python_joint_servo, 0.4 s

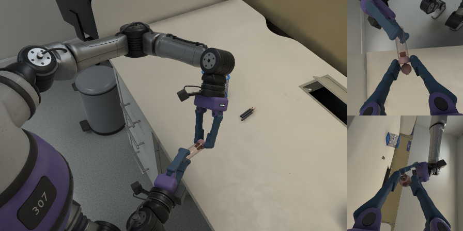R joints 47 5 -67 84 -72 20 -152, 452 227 913, 9 100 0, 0 0 100, 23. L joints 58 63 -51 96 112 -82 80, 488 295 919, 2 -63 -77, -79 46 -40, 25. Torso joints 159. Camera 651 -297 1643, -27 65 -71, 94 33 -6
right.servo_j([0.812, 0.080, -1.172, 1.474, -1.260, 0.356, -2.650])
right.gripper.move(0.023)
left.servo_j([1.015, 1.108, -0.885, 1.668, 1.952, -1.434, 1.393])
left.gripper.move(0.025)
torso.move(0.159)

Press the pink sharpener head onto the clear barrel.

right.servo_j([0.814, 0.080, -1.175, 1.473, -1.263, 0.353, -2.645])
right.gripper.move(0.000)
left.servo_j([1.007, 1.111, -0.885, 1.709, 1.950, -1.414, 1.425])
left.gripper.move(0.000)
